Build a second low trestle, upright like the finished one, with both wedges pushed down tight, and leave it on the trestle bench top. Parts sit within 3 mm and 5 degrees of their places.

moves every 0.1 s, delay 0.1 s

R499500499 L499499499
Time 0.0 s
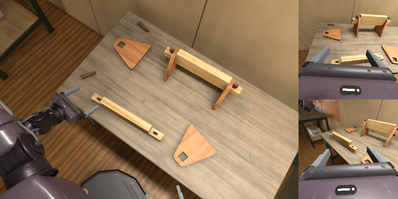C571 R515748247477524594596490526110e527684121 L440737337561549562573496432110e373642326

R499502499 L499502499
R499509499e500510500 L500509499e500510500
R500517499e500519500 L500517499e500518500
R500523499e500523500 L500522499e500524500
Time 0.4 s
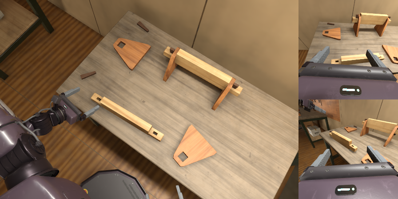C571 R515750247477524594596490526110e527686121 L439739337561549562573496432110e373645326

R500525499e500524501 L499524499e500526501
R499524499e500524501 L499524499e500526501
R499519499e500521500 L499520499e500521500
R499512499e501516499 L499513499e500512498
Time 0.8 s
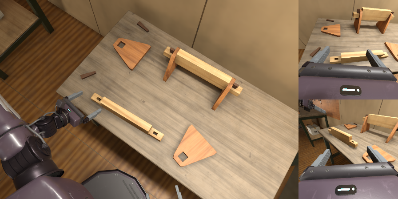C571 R515762247477524594596490526110e526697121 L440751337561549562573496432110e373656327

R499505499
hold
hold
hold
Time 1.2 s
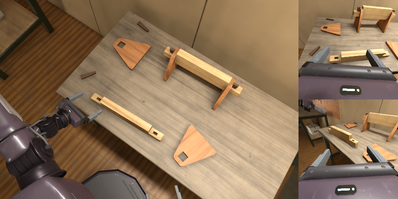C571 R515764247477524594596490526110e527700120 L440753337561549562573496432110e373658326

hold
B501501501
B507507505
B516517512
L500501503 B526528519
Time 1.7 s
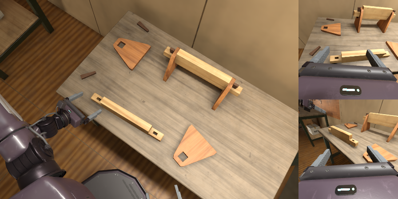C571 R515764248477524594596490526110e527701123 L439753338561548563573496432110e373659327

B533536524
B538541528
B540543529
B538542529
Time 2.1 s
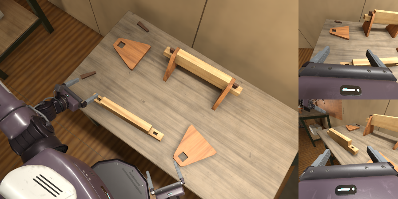C571 R514765275470524592594490533110e536701149 L433753359556549567578496437110e367658342

B534537526
B528530521
B520522515
B511512508
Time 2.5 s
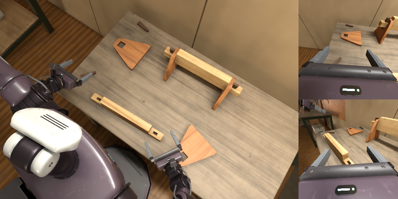C571 R512765304463524590591490540110e544700180 L424754381551549571583496444110e360659359

hold
hold
hold
hold
